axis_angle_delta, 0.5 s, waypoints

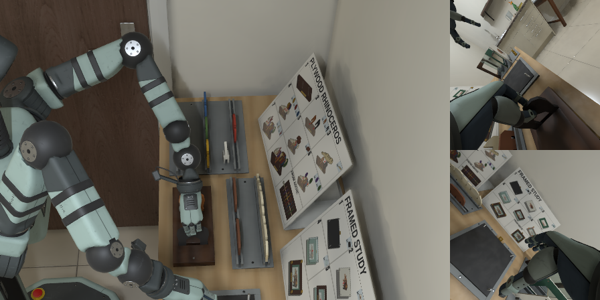R 455 -308 258, 0 0 -100, 100 0 0, 81, tips 13 -10 103, 18 89 104, 3 90 105, -11 90 102. L 461 -7 78, 4 -6 -100, -3 100 -6, 0, tips 12 -30 105, 13 -46 106, 6 -37 58, -8 -35 51. Base. Camera 473 -968 1522, 5 65 -76, 100 -7 1

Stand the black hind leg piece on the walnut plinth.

right position: 0.0 0.0 0.0; rotation: -0.18 -0.98 -0.02 0.1
left position: 0.0 0.0 0.0; gripper: 0.8; thumb: 0.0 0.7 -0.1; index: -0.1 -0.8 -0.2; middle: 0.0 0.0 0.1; ring: 0.0 0.0 0.1
base: 0.0 0.0 0.0
